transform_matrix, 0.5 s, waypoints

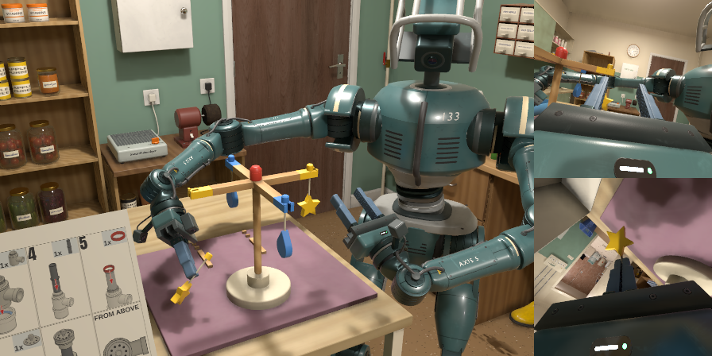R 623 -358 101, 47 65 -60, -73 -9 -68, 2. L 437 -93 228, -49 -71 51, -83 56 0, 50. Base. Camera 1352 141 639, -85 -38 -36, -41 91 -1
right matrix: 0.490 -0.732 0.473 0.623 -0.757 -0.088 0.647 -0.358 -0.432 -0.676 -0.597 0.101; gripper: 0.002
left matrix: 0.282 -0.828 -0.485 0.437 0.420 0.561 -0.713 -0.093 0.863 -0.002 0.506 0.228; gripper: 0.050
base: 0.000 0.000 0.000

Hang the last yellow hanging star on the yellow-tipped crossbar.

right matrix: 0.079 -0.829 0.553 0.637 -0.698 0.350 0.624 -0.376 -0.712 -0.435 -0.551 0.124; gripper: 0.000
left matrix: 0.282 -0.827 -0.485 0.437 0.419 0.561 -0.713 -0.094 0.863 -0.002 0.506 0.228; gripper: 0.051
